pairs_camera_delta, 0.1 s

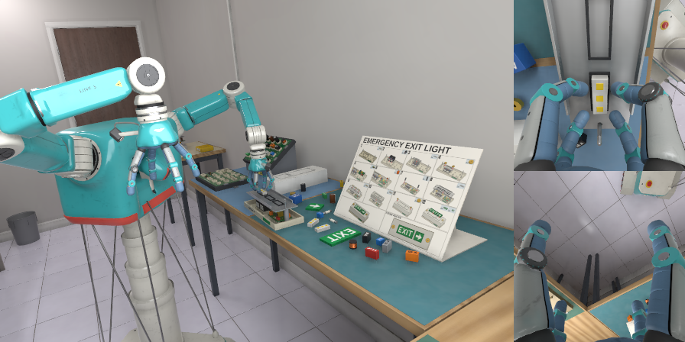R -194 20 721, 12 96 25, 79 -24 56, 126, tips 0 -73 123, 72 0 123, 0 72 123, -72 0 123. L 18 68 1354, 10 96 26, -37 28 -88, 39, tips 0 26 123, 26 0 123, 0 -26 124, -26 0 123. Base. Camera 486, -11 -96 -25

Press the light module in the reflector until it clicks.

R: position x=+0 y=+0 z=+0 | L: position x=+0 y=-6 z=-5 rotation rx=-0.7 ry=+0.1 rz=-0.1 grip=+1 thumb thumb_x=+0 thumb_y=+0 thumb_z=+0 index index_x=+1 index_y=+0 index_z=+0 middle middle_x=+0 middle_y=+0 middle_z=+0 ring ring_x=-1 ring_y=+0 ring_z=+0 | base forward=+0 left=+0 turn_left=+0.0
